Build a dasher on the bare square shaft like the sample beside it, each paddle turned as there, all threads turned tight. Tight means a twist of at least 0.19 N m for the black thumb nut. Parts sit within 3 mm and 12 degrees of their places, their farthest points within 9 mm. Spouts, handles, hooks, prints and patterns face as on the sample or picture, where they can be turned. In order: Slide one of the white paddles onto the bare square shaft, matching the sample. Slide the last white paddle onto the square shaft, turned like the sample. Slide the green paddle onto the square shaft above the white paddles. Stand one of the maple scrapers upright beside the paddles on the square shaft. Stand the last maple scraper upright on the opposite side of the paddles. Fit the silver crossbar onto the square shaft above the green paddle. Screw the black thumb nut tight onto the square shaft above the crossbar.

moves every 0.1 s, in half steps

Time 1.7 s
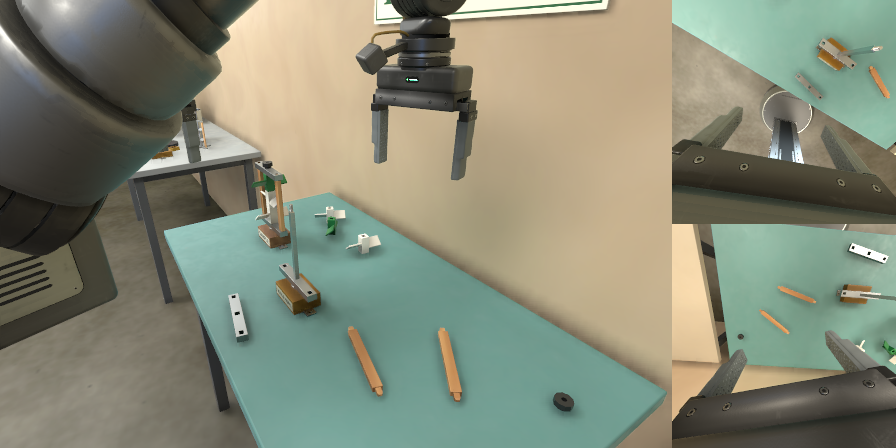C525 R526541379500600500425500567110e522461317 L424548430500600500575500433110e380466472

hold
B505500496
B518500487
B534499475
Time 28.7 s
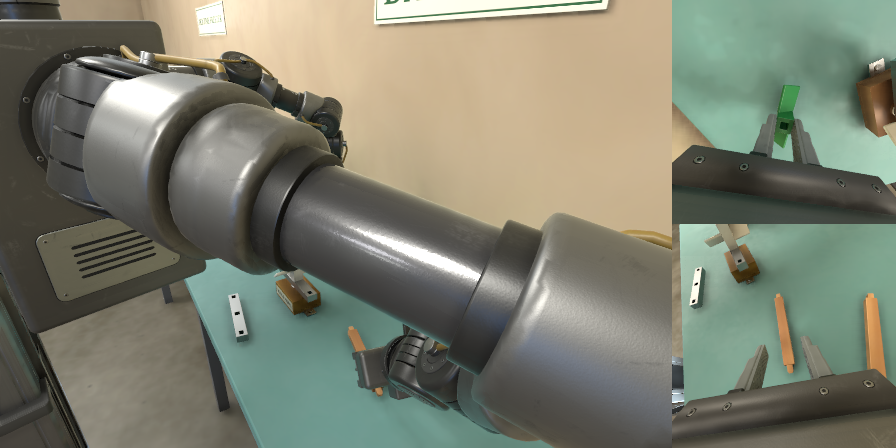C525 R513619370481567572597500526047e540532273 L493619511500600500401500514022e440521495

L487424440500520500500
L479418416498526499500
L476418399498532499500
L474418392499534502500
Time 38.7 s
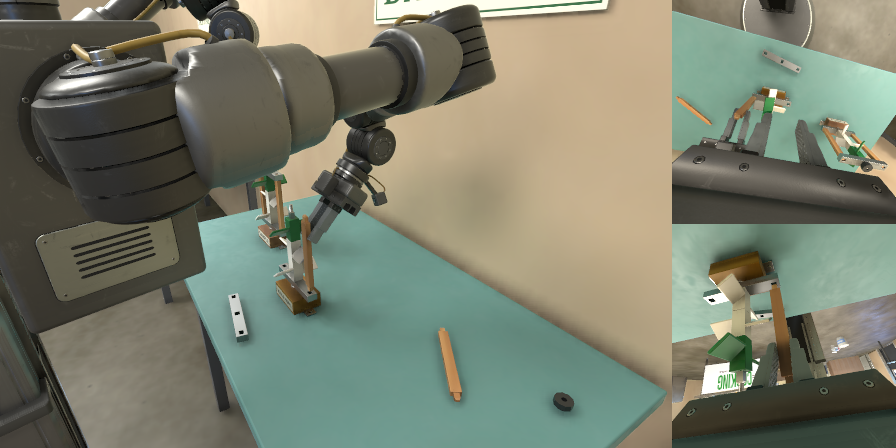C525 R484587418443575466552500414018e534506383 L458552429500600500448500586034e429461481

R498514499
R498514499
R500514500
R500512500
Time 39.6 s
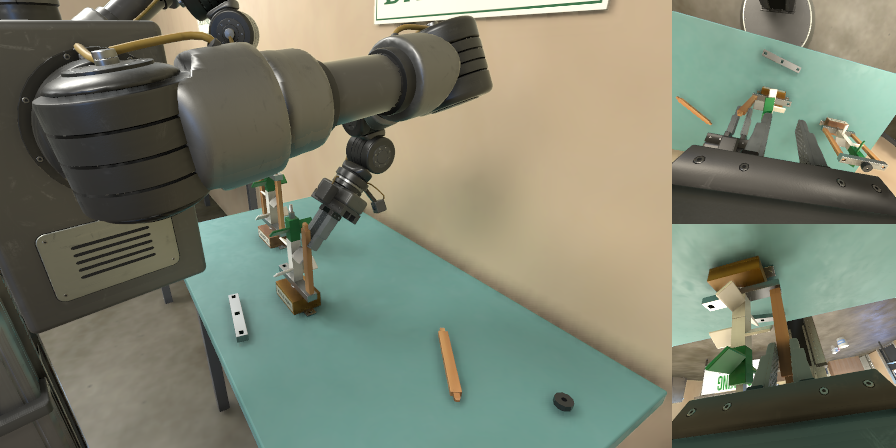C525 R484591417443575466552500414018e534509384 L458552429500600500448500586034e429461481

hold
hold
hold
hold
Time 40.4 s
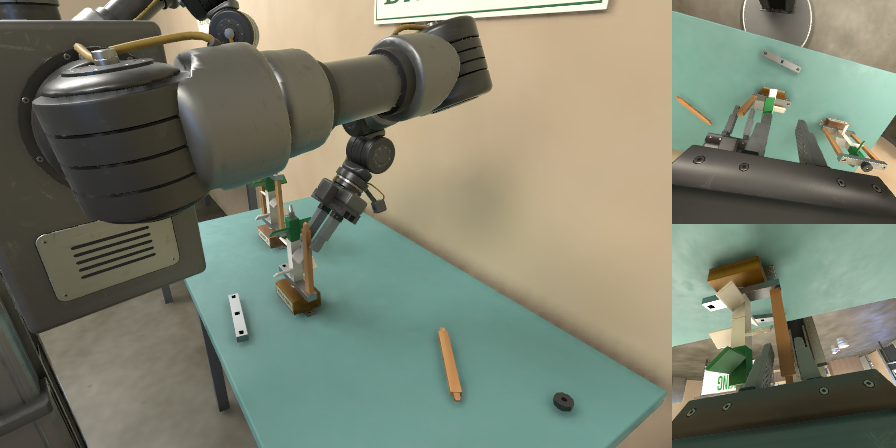C525 R484591418443575466552500414030e534509384 L458552429500600500448500586034e429461481

R519488512
R537474522
R546458528498500499500
R541436525
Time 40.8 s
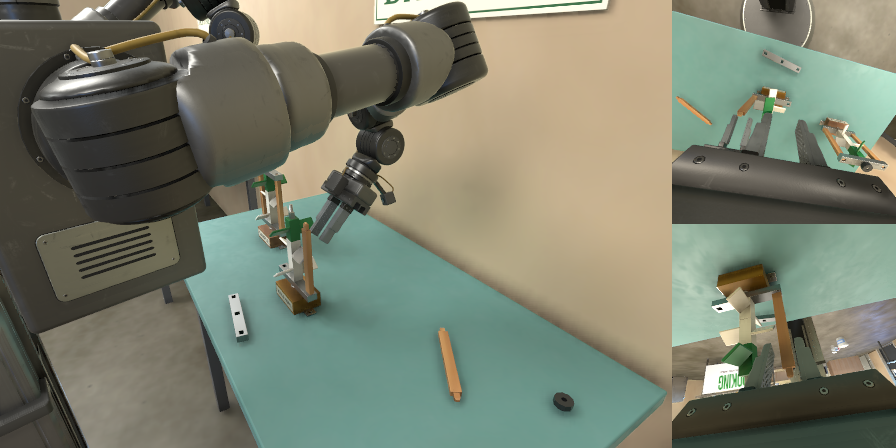C525 R490587421443574466552500414030e531505386 L458552429500600500448500586034e429461481

R526416516
R512404508
R504408501
R500436500
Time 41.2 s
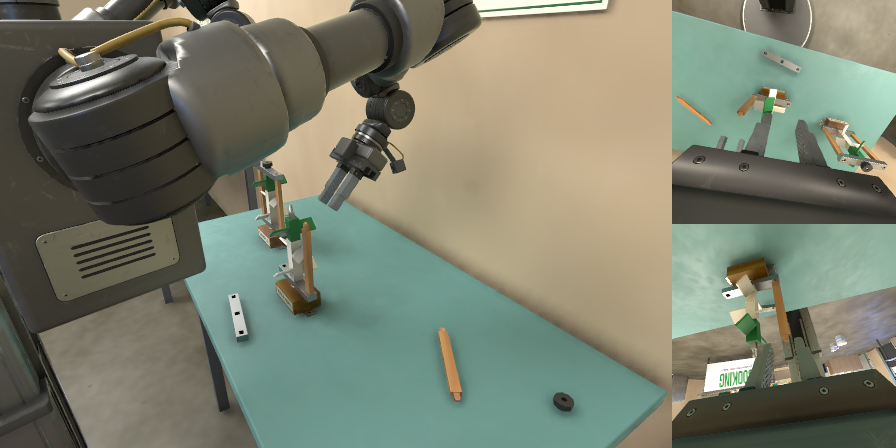C525 R493570423443575465552500414030e528492386 L458552429500600500448500586034e429461481

R500464500e493468494
R500488500e497484497
Re499492498
hold
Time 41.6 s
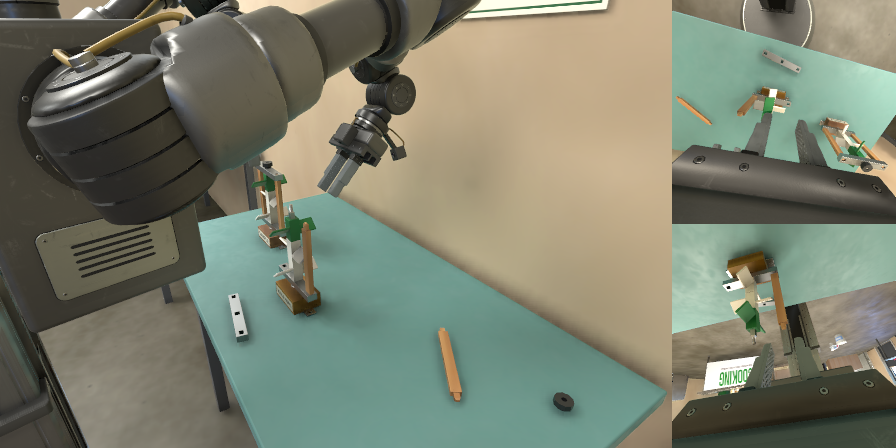C525 R493565423443575465552500414030e527488385 L458552429500600500448500586034e430461481

hold
hold
B500500505
B500500518
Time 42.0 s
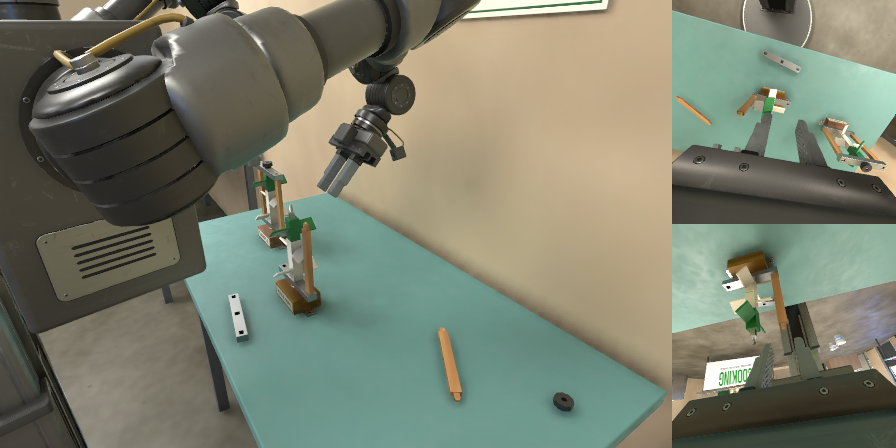C525 R493565423443575465552500415030e527488386 L458552429500600500448500585034e429461481

B500500536
R497500503 B500500552
R494500505 L494500505 B500500563
B500500566
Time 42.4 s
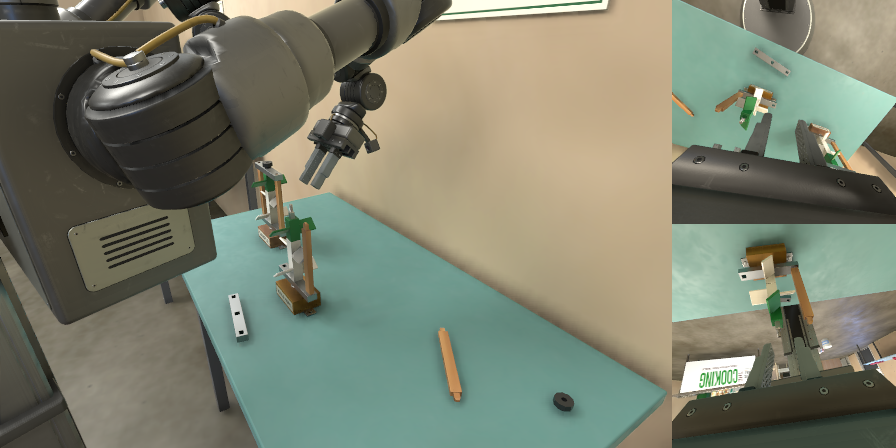C525 R482565437449574456565500424030e522488402 L446552437500600500435500576034e413461483

B500500562
B501500551
B501500535
B501500517
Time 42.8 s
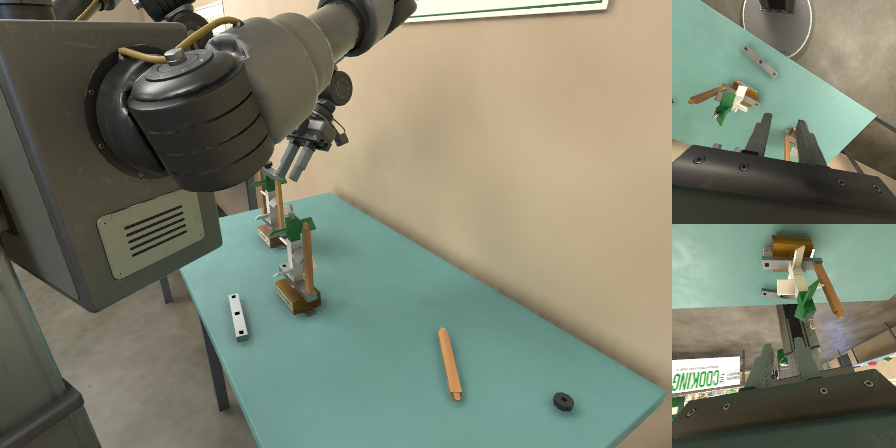C525 R471565446456574450574499433030e515488419 L435552442500600500426500567034e394461483

L505500497
R503498497
hold
hold
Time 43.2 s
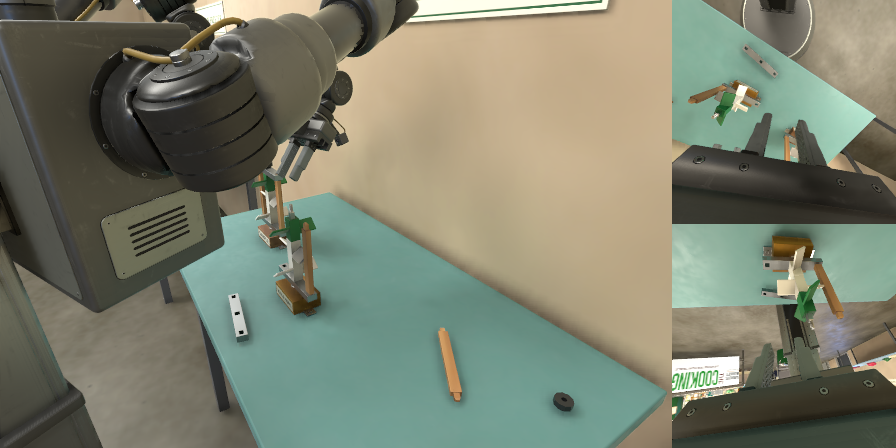C525 R472565446456574450574500433030e515488420 L436552441500600500425500567034e394461482

hold
R508506494498506493507
R524516482494516486516
R550534465486534471500e553510470
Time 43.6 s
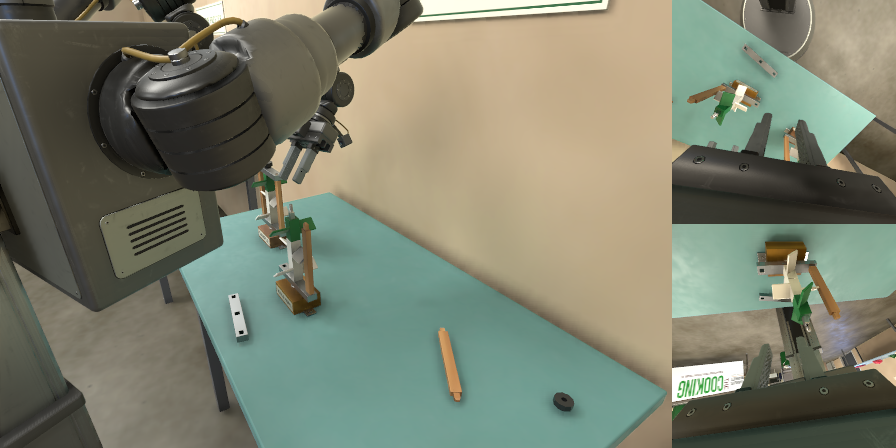C525 R474567444457576451570493428042e517488419 L436552442500600500425500567034e394461482

R572550448480550456500e569518458
R588562437474564446500e576516448
R597568429474572442500e578520442
R599570427474576440500
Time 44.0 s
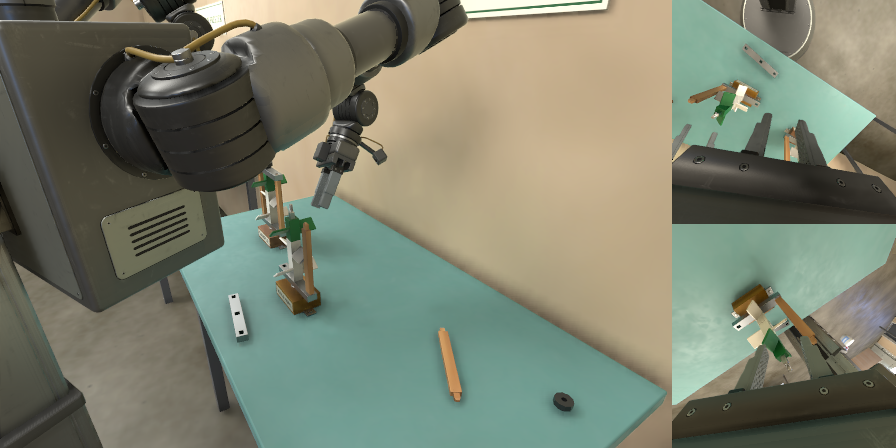C525 R491579432465582455526462411046e531492410 L436552441500600500425500567034e394461482

R602572426477578439500
R602570426478578441500
R602570426482580442500
R602570426484580443500
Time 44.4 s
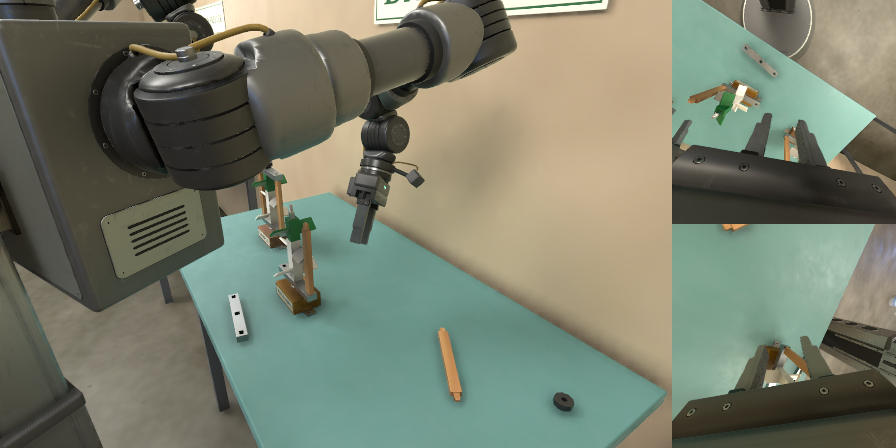C525 R511593418475588459463452420046e545500397 L436552441500600500425500567034e394461482

R602570426486582443500e552536432
R602570426487584446500e545534432
R599568427491584447500e542534429
R599570427493584448500e541538427
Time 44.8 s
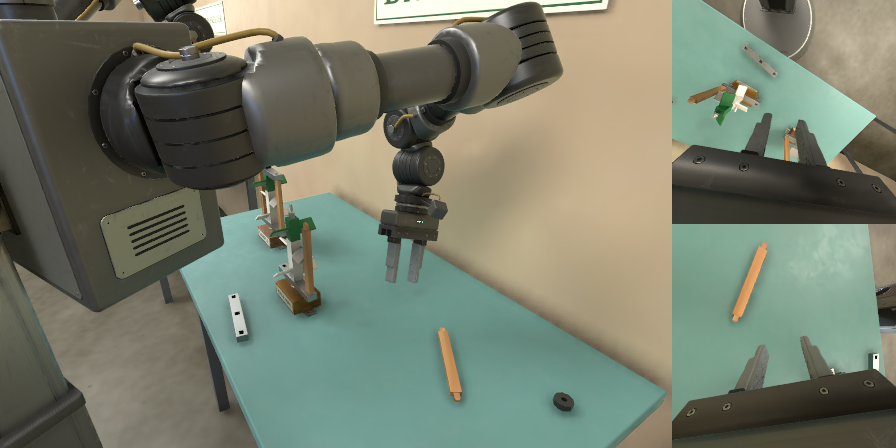C525 R530607404486592463413470460046e554507384 L436552441500600500425500567034e394461482

R597566429497582449500e534540427
R586558436497574455500e530534436
R569546450498560464500e521526452
R545530470499538477500
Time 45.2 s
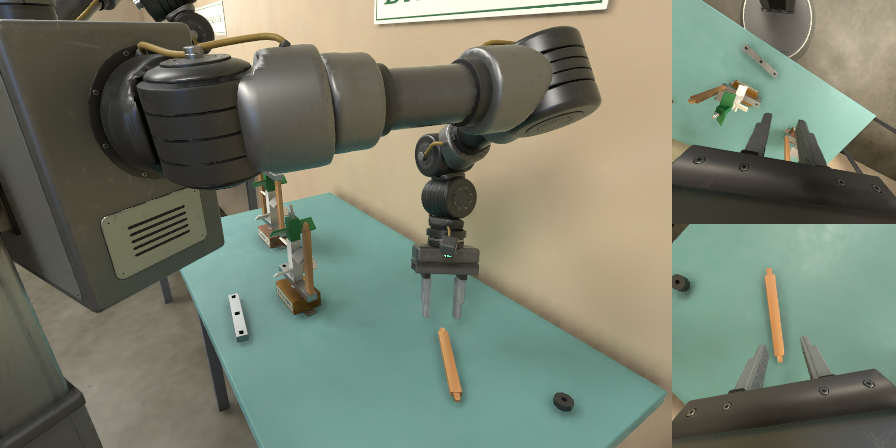C525 R546617393495594466400496504046e560514371 L436552441500600500425500567034e394461482

R524516484500520485500
hold
R501500498501502498500
hold
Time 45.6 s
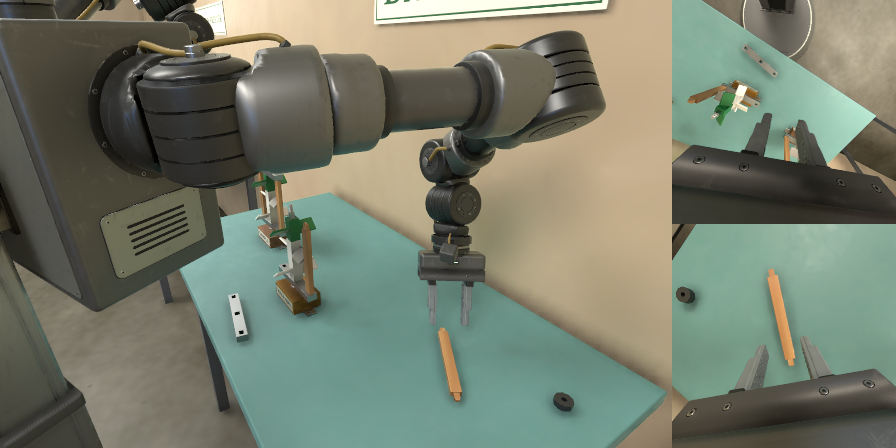C525 R548619391497594466401500510046e560515369 L436552441500600500425500567034e394461482

R500500500
hold
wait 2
R498510499
R498522499
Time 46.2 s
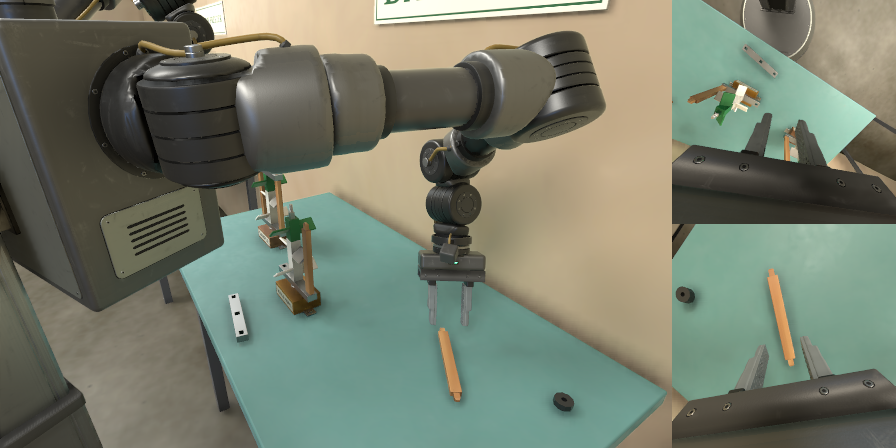C525 R548619391497594466400500510046e560515370 L436552441500600500425500567034e394461482

R499536498
R499542496
R498544493
R498540493500500500484
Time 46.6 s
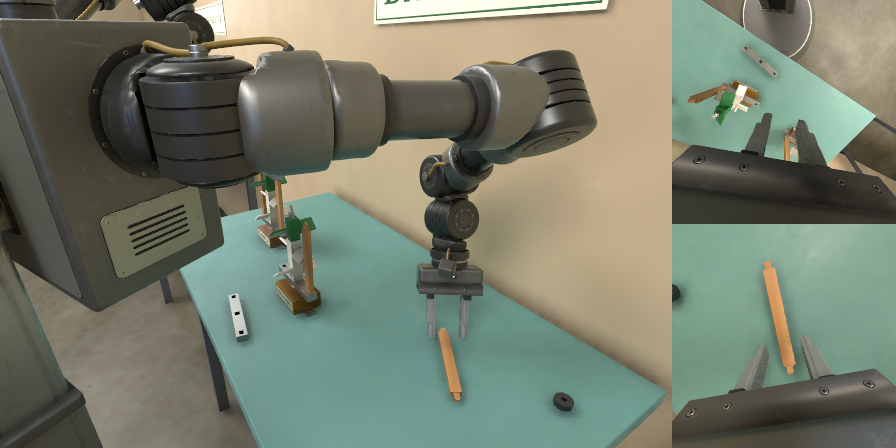C525 R548627390497594466400500510046e560520371 L436552441500600500425500567034e394461482

R499528496
R499516498
hold
R498502499
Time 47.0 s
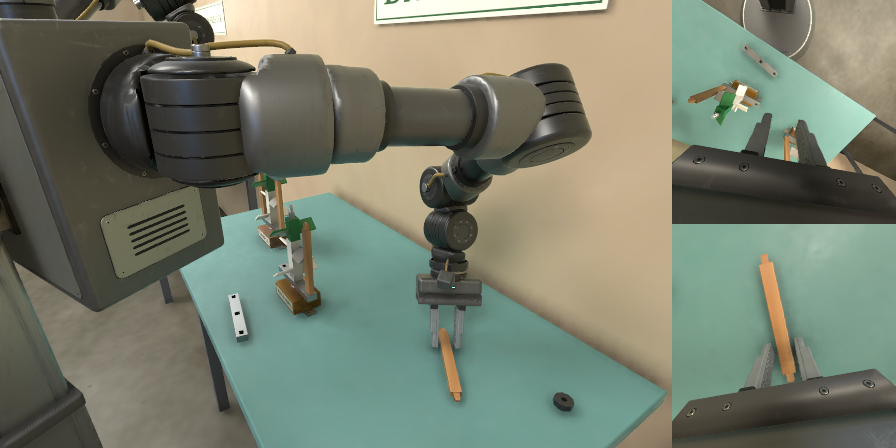C525 R548631390497594466400500510030e560523371 L436552441500600500425500567034e394461482

R500500500
R500500500500500500484
hold
hold
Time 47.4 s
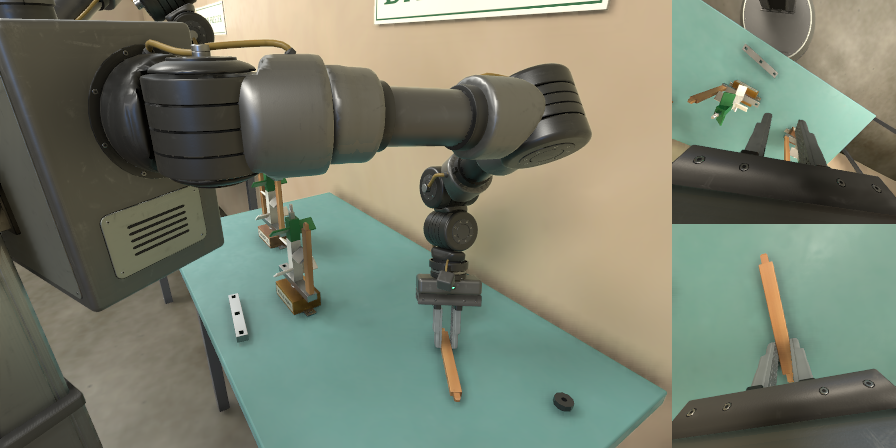C525 R548631390497594466400500510018e560523371 L436552441500600500425500567034e394461482

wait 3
R500490500
R498478501502498501500
R490458512506490500500
R478444525515480500500e506454487
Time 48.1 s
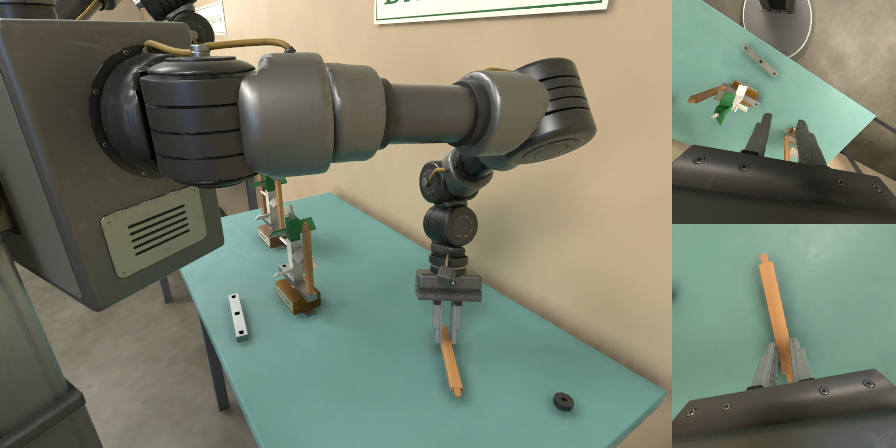C525 R547627391497594467400500508018e560521370 L436552441500600500425500567034e394461482

R458434548527462500500
R443432566539448503500
R428434579545436509500
R420432587548430514500
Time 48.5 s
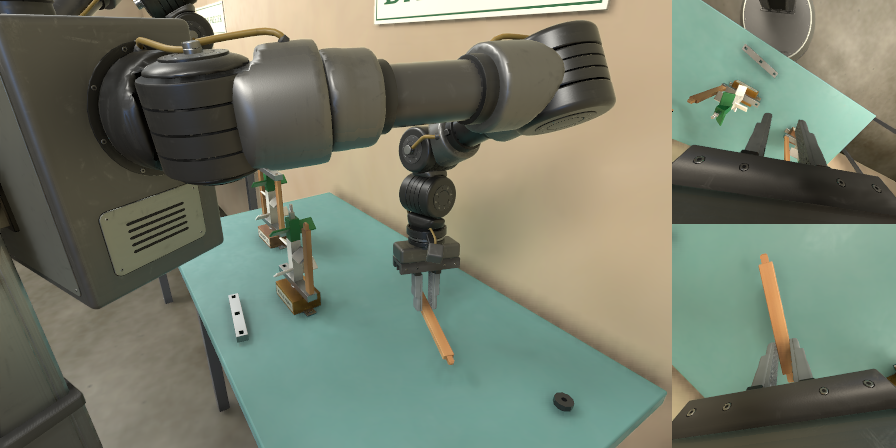C525 R537614402502599489403500476018e561512366 L436552441500600500425500567034e395460483

R413432587548428521500e505472468
R412432584544430526500e505478470
R410430584541430531500e503488476
R409430581537430536500e503496484
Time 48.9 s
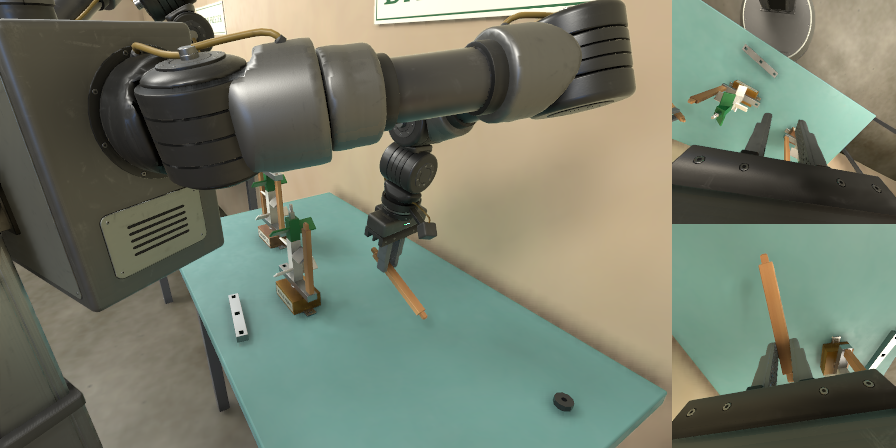C525 R522603416488598514421500439018e562507361 L436552441500600500426500567034e394461482

R410430577532430539500
R411430574529432542500
R412430570522432544500
R413432566517434547500e482502566
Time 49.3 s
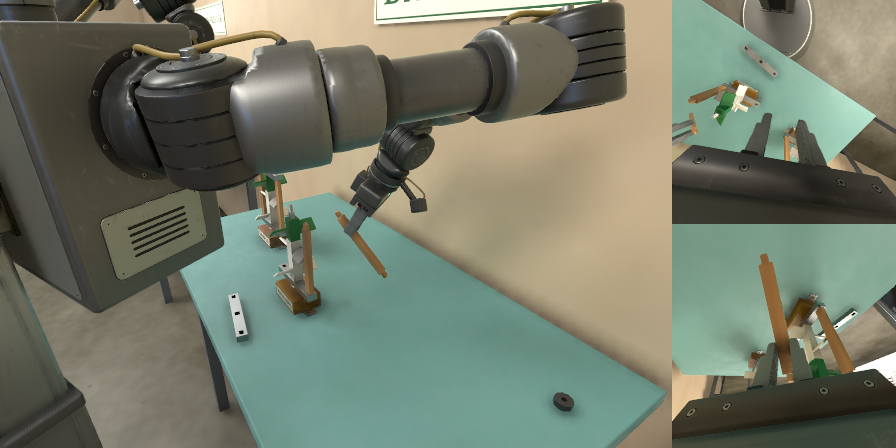C525 R503588432451585520462500407018e561507364 L436552441500600500425500567034e394461482

R416436563511436547500e474498588
R418442557507438546500
R421460554501440544500
R426480551498440543500
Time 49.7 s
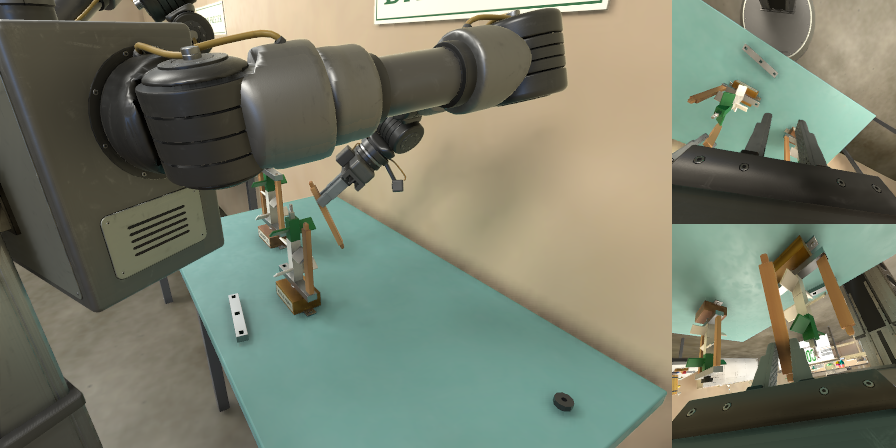C525 R487577443424565497504500400018e554508384 L436552441500600500425500567034e394461482

R429508548491442543500
R432526544490444541500
R440534532488452534500
R449530516490460526500
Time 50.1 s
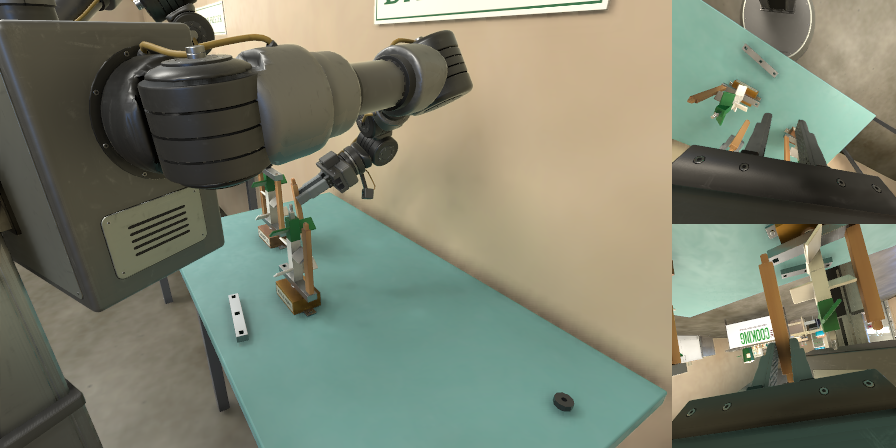C525 R475580452417542463540500408018e532514412 L436552442500600500425500567034e394461482

R462524489493474517500
R470520466495486509500
R482514457
R489512461
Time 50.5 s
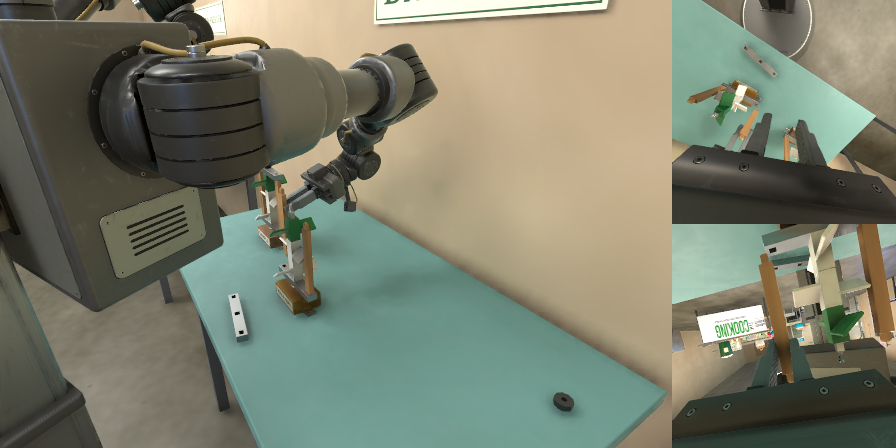C525 R468584447419534452551500414018e526518418 L436552441500600500425500567034e394461482

R493506475
R496504486
R497500495
hold
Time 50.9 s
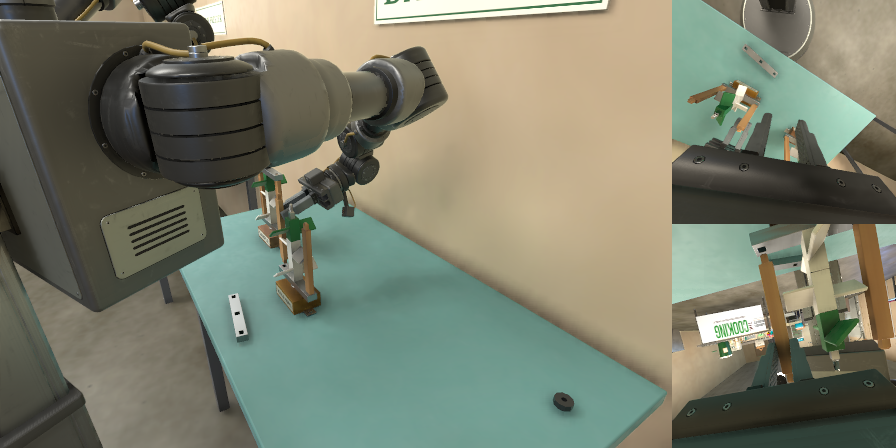C525 R467586444419534452551500414018e528519416 L436552441500600500425500567034e394461482

hold
hold
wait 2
R498504499
R498510499
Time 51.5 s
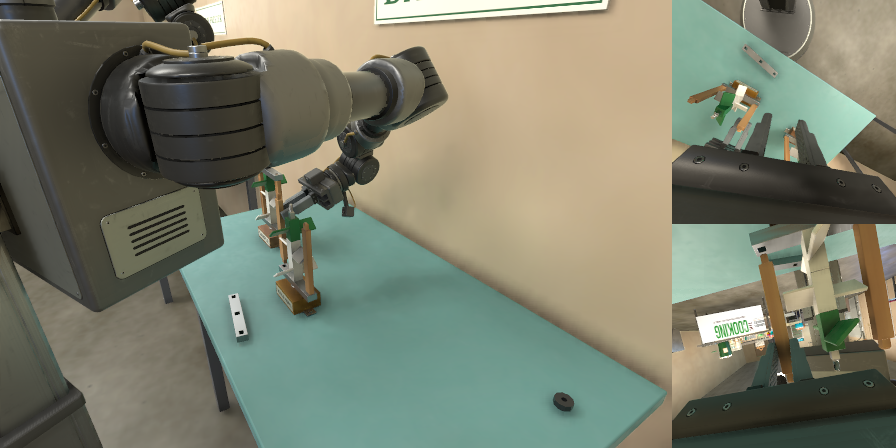C525 R467585444419534452551500414018e528519416 L436552441500600500425500567034e394461482

R498514499
R500514500
R500512500
R500512500
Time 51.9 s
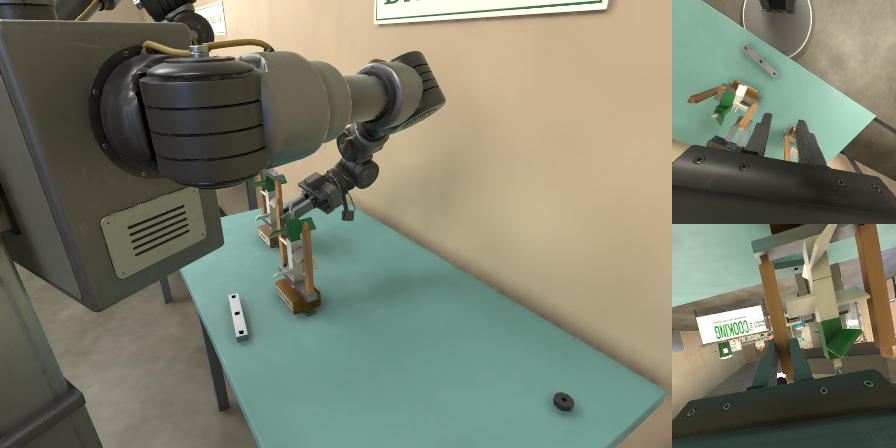C525 R467588444419534452551500414018e528521416 L436552441500600500425500567034e394461482

R498512499
R498512499
R500508500
hold
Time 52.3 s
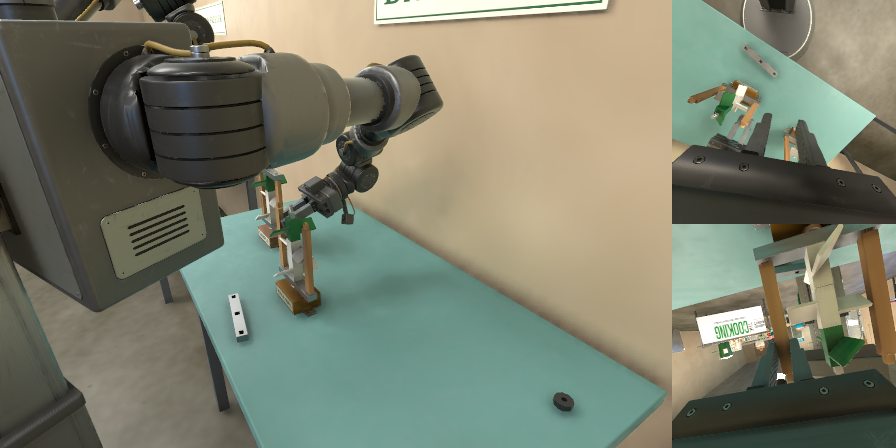C525 R467590444419534452551500414018e527522417 L436552441500600500425500567034e394461482

hold
hold
R500500500502500501512
hold
hold
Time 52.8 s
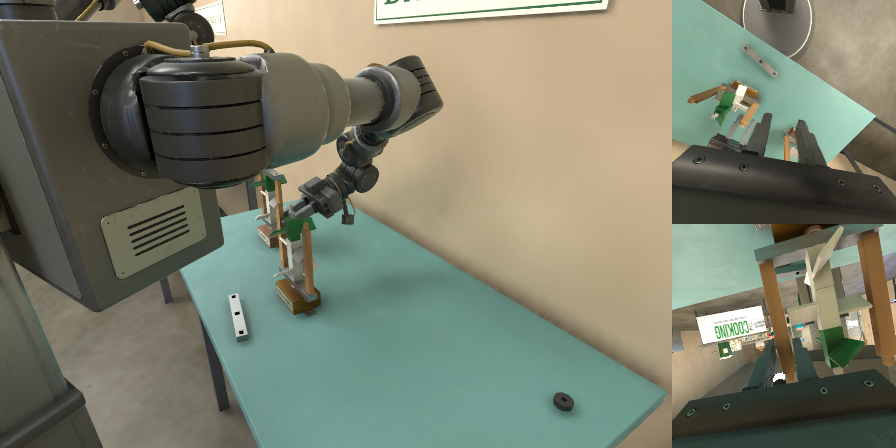C525 R467591444419534452551500414025e527522417 L436552441500600500425500567034e394461482

hold
hold
hold
hold
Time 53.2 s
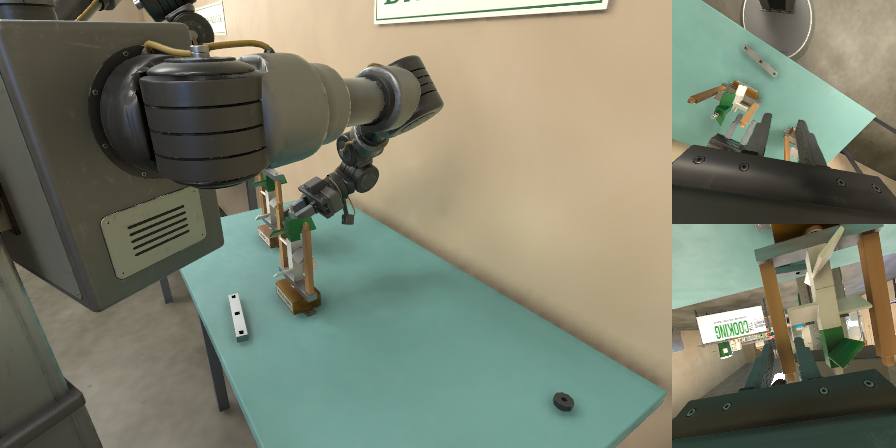C525 R467591444419534452551501414030e527522417 L436552441500600500425500567034e394461482

hold
R508496502 L499510496498494501507
R516490509 L501526490494488505515
R534478519 L502556480486476511500
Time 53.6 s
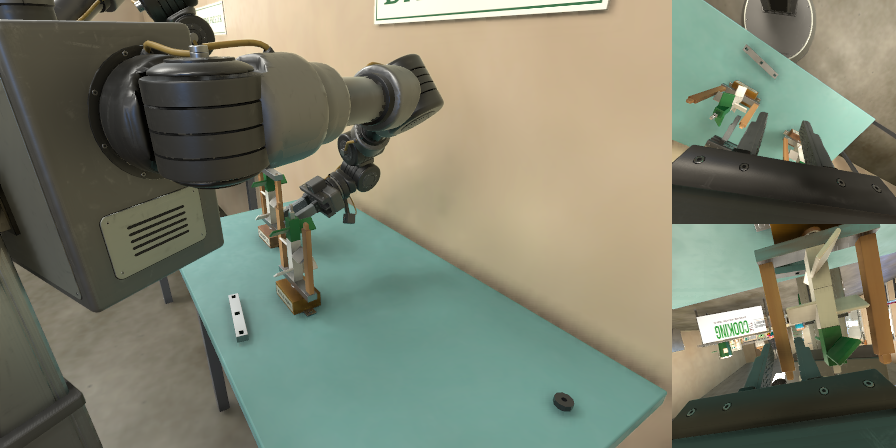C525 R468590445419534452551501414030e527521417 L436554441499600498423500564049e395463483

R548464523501502498514 L507582471479464515500
R559448511502506494500 L507606462472452517500
R563442492505512491525 L509616457470446516500
R572454463507520483500 L510622453467444513500e519640549
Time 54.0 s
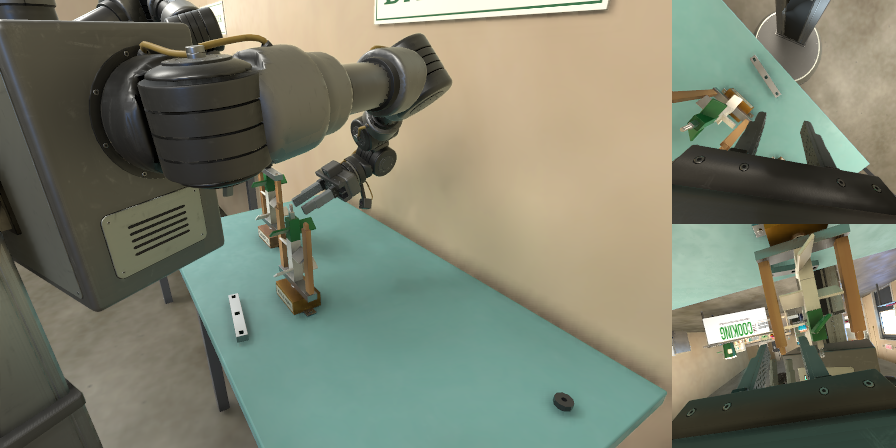C525 R477583447419537455549500413041e531513414 L437570435492598483410500544049e404482490

R581476439511528478500 L512622452466444511500e500648548
R590506423511534472500 L514620452465444506500e480656544
R596528418511536470500e594476355 L514618452463442504500e459664540
R598540419508536467500 L517618457465442500500e445668530
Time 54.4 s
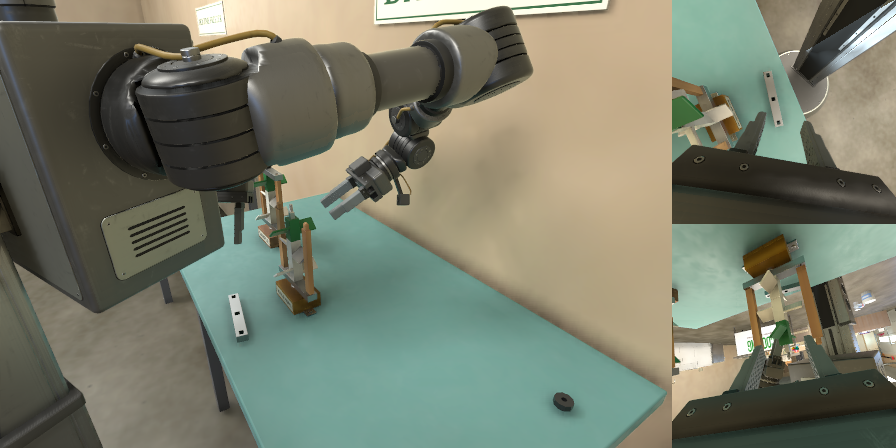C525 R495581434419554476528500404055e551506389 L440596425498590456400500503049e402512498

R598544419505536468500 L516612461466446496500e432662519
R598546419503536468500e552508361 L514596467471454493500e429642508
R601546415503536468500e542516360 L512576474477462493500e437610500
R603546414502534467500e531524363 L511546484487476494500
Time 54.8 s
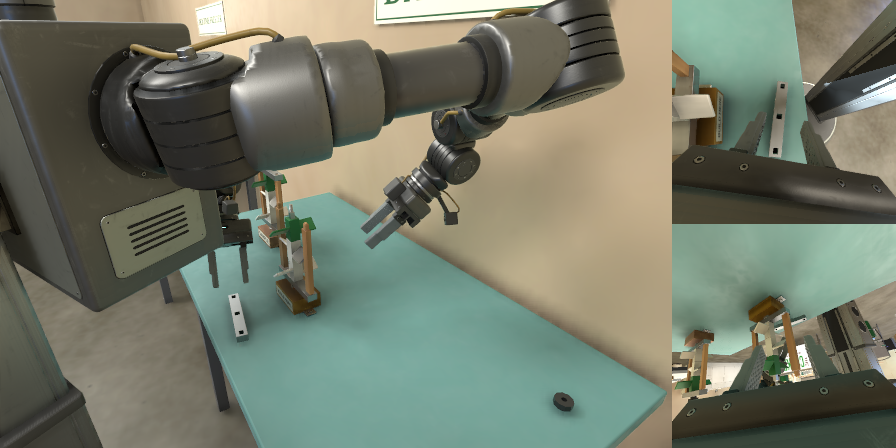C525 R514590418430571497504500400055e562506362 L443615418517579441404499472049e390539500

R603546414498534466500 L507524492493488496500
R603546414496536465500
R603544414493536467500e503522384
R603544414493536469500e497524393
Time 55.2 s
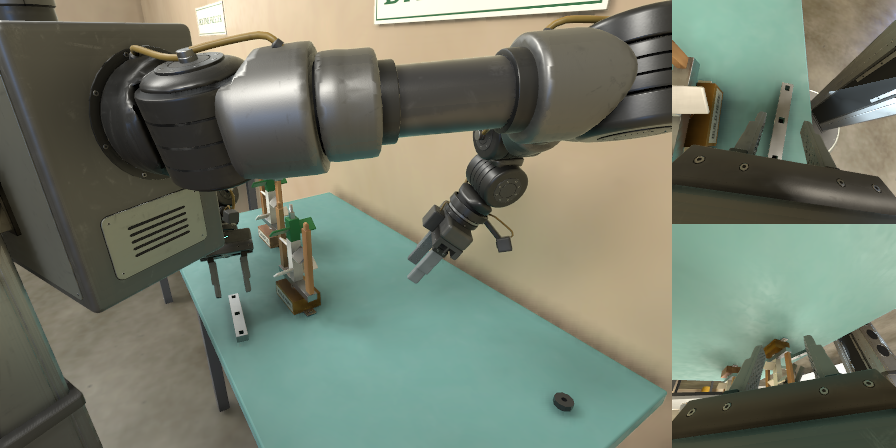C525 R532597404446583510482500402055e564510338 L444618417521577439406500467049e387544500

R604544410489536467500e493518404
R604544410487538467500e488518415
R604544410486538469500e485520425
R605544408484536470500e488522436
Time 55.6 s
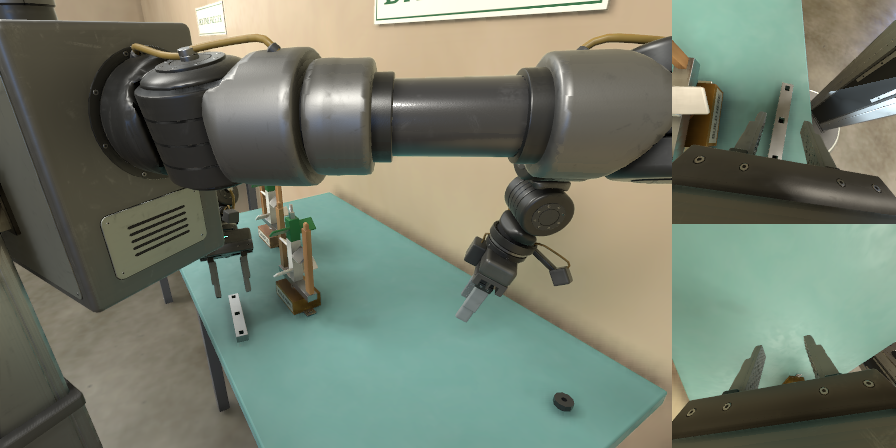C525 R552606387467593515459500409055e562514320 L444618417521577439406500467049e387544500

R605542406482536470500e486514450
R603540408481536471500
R600540409481536473500
R586534421482532478500
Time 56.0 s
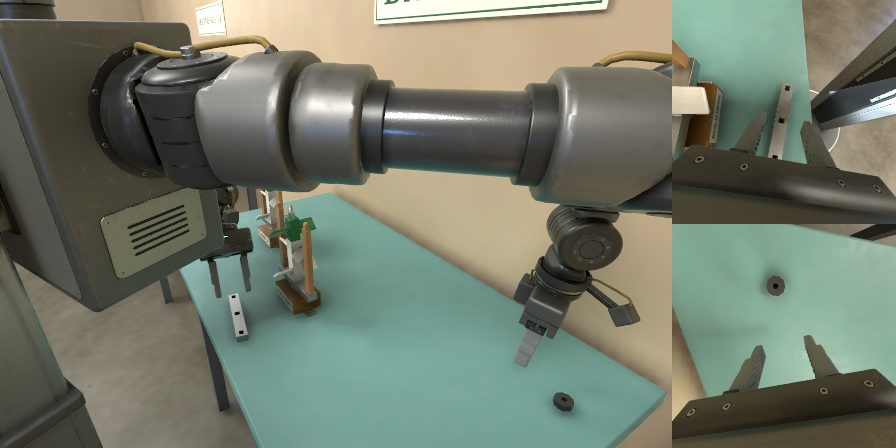C525 R572614369489599509438500421055e560517312 L444618417521577439406500467049e387544500

R571528438484526483500
R545518461489516488500
R525510480493508494500
hold
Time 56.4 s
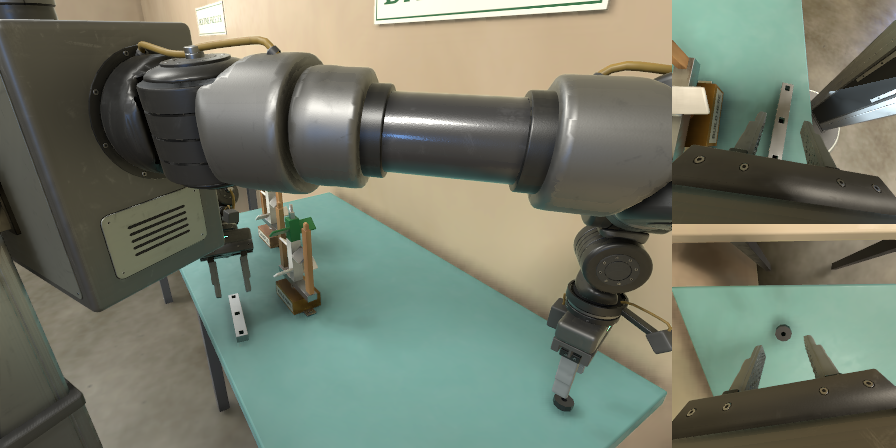C525 R584619358499600501427500432055e560518311 L444618417521577439406500467049e387544500

hold
hold
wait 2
L501510496
L502522492500498500500
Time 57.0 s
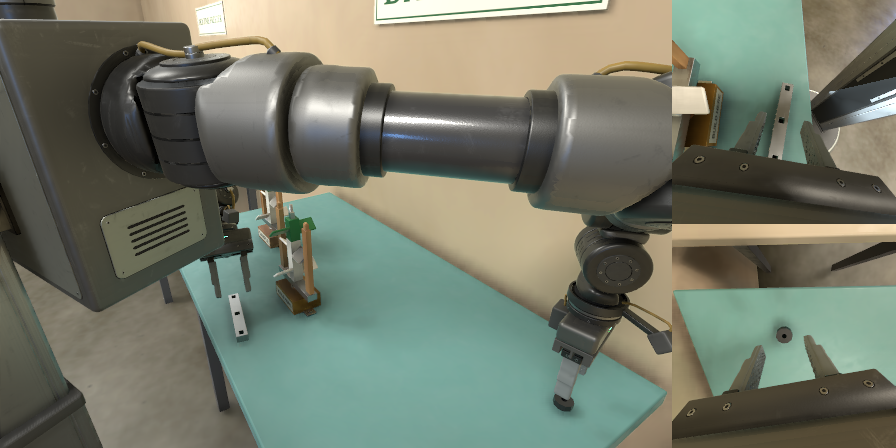C525 R585619357500600500427500432055e560518311 L444619417521577439406500467049e387544500

L504534487
L505540485
L505542485
L503538489500500500485
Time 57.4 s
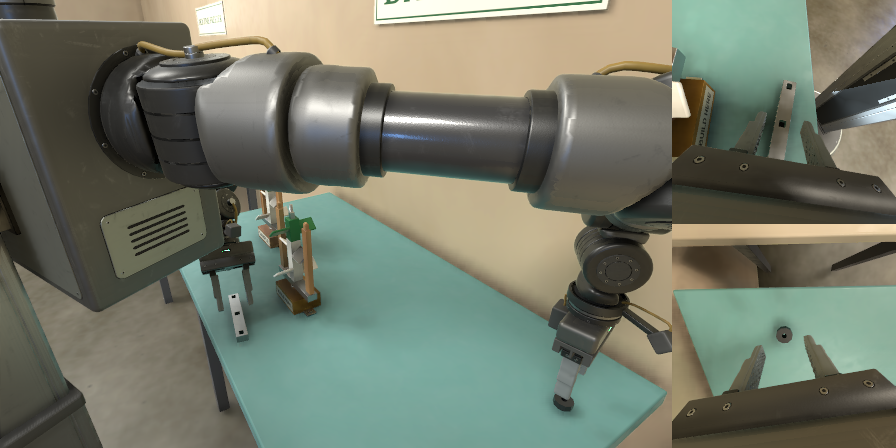C525 R585619357500600500427500432055e560518311 L445626414522577439406500466049e389550497

L502528492
L502516494
hold
hold
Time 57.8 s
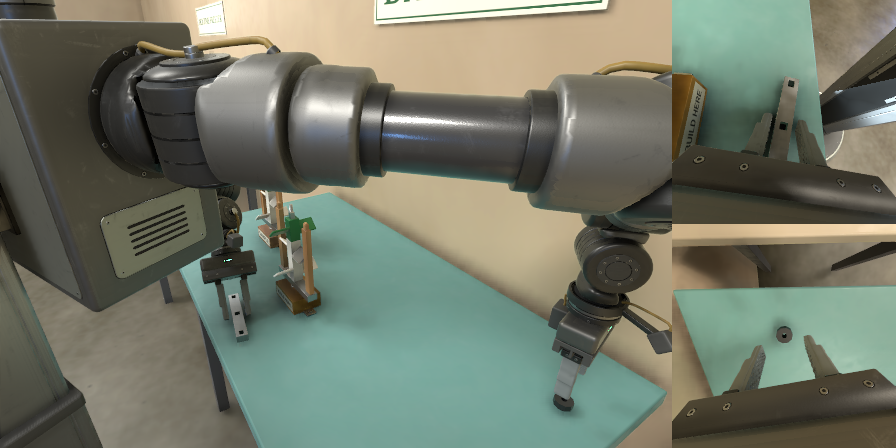C525 R585619357500600500427500432055e560518311 L445630413522576439406500466034e389554496

L500500500
L500500500500500500484
hold
hold
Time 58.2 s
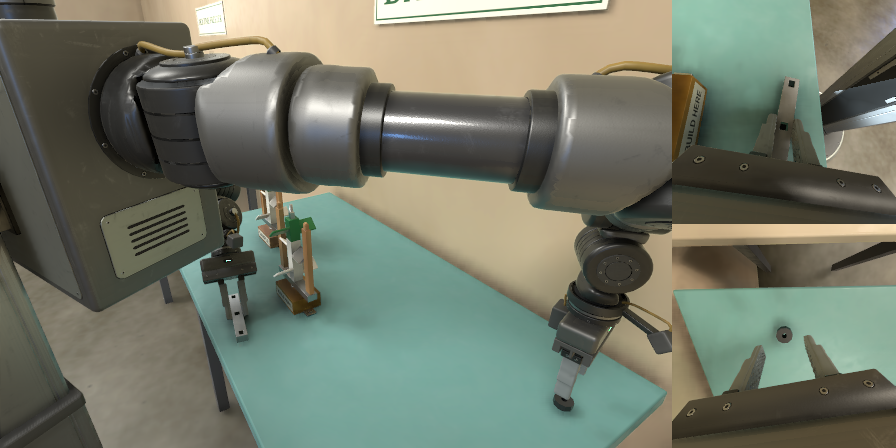C525 R585619357500600500427500432055e560518311 L445630413522576439406500466022e389554496

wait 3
L500490500
L500476500
L502446501
L505418504e511440520
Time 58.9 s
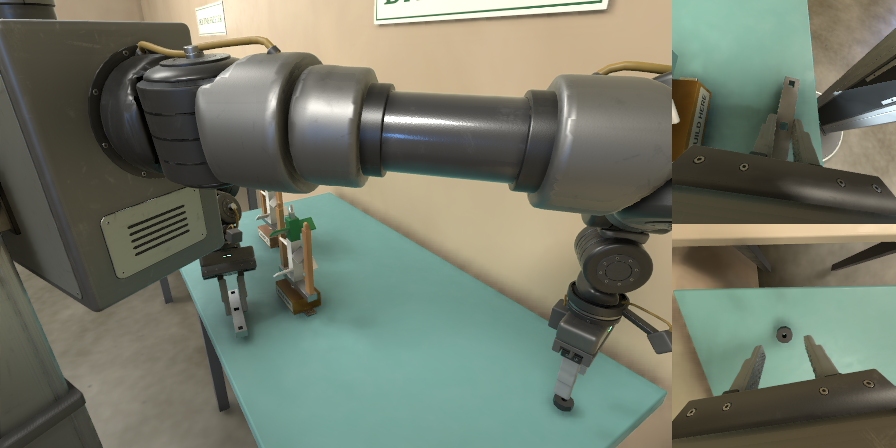C525 R585619357500600500427500432055e560518311 L445627413522577439406500466022e389551497

L510388507500498500500e516416524
L516370509500496500500e518400522
L524360511500496500500e517388520
L529358515500496500500
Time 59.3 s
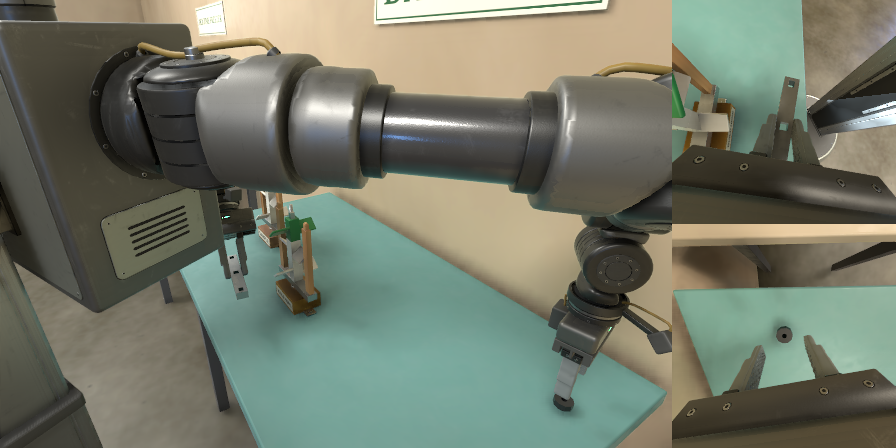C525 R585619357500600500427500432055e560518311 L448606414523577440407500464022e392533501

L536362519500494500500
L543370523500492500500
L562384531498490499500
L582402541498486499500e514420489
